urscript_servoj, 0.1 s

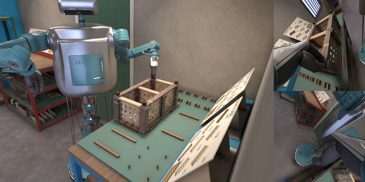R joints 83 54 -74 108 121 -110 -105, 333 -258 280, 0 0 -100, -97 25 0, 38, tips 15 20 124, 24 73 125, 6 73 126. L joints -50 9 83 134 93 -91 -49, 93 460 203, 0 0 -100, -96 28 0, 13, tips 18 -32 124, 23 -59 125, 6 -61 125. Torso joints 374. Base. Camera 1218 -63 655, -85 30 -43, 33 94 2
servoj([1.4403, 0.9470, -1.2955, 1.8781, 2.1103, -1.9238, -1.8248]) # right
rq_move(155) # right
set_thumb([0.015, 0.020, 0.124]) # right
set_index([0.024, 0.073, 0.125]) # right
set_middle([0.006, 0.073, 0.126]) # right
servoj([-0.8681, 0.1650, 1.4452, 2.3437, 1.6251, -1.5817, -0.8627]) # left
rq_move(221) # left
set_thumb([0.018, -0.032, 0.124]) # left
set_index([0.023, -0.059, 0.125]) # left
set_middle([0.006, -0.061, 0.125]) # left
set_torso([0.374])
set_base([0.000, 0.000, 0.0000])

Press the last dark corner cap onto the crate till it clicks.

servoj([1.4389, 0.9474, -1.2960, 1.8783, 2.1091, -1.9229, -1.8257]) # right
rq_move(154) # right
servoj([-0.8714, 0.1699, 1.4521, 2.3466, 1.6282, -1.5834, -0.8563]) # left
rq_move(219) # left
set_thumb([0.018, -0.031, 0.124]) # left
set_index([0.023, -0.060, 0.125]) # left
set_middle([0.006, -0.062, 0.125]) # left
set_base([0.000, 0.000, 0.0003])
